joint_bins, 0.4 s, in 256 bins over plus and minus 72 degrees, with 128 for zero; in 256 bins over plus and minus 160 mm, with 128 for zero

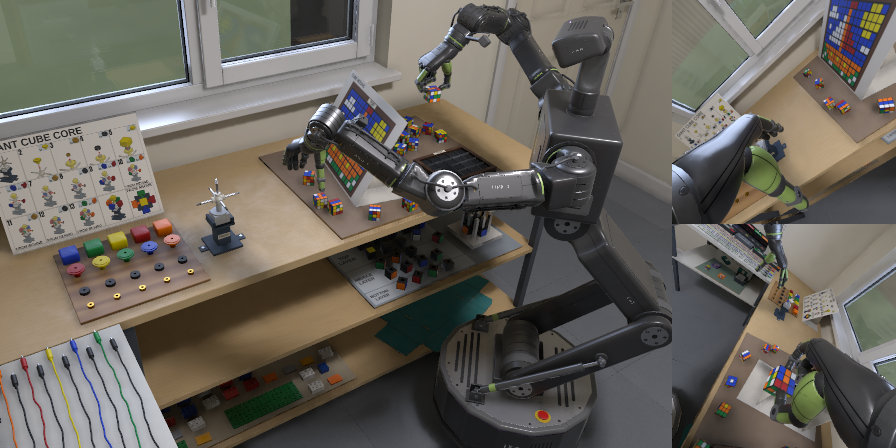R joints 129 52 -91 116 104 -74 34, 401 -135 362, 1 1 -100, 82 57 1, 18, tips 16 23 107, 17 69 108, 6 45 63, -10 43 56, -22 42 51. L joints 87 28 -43 45 77 -89 -35, 650 251 272, 0 -1 -100, -67 74 -1, 96, tips 15 12 123, 21 -106 124, 4 -106 125, -13 -107 122, -28 -104 102. Torso joints 340. Base. Camera 299 1557 1086, 17 -80 -58, -97 -23 3

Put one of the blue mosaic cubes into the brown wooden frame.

128 129 128 128 128 128 128 9 128 128 128 128 128 128 128 128 128 128 128 128 128 128 128 128 128 128 129 128 128 129 255 128 128 128 128 128 128 128 128 128 128 128 128 128 128 128 128 122 123 127
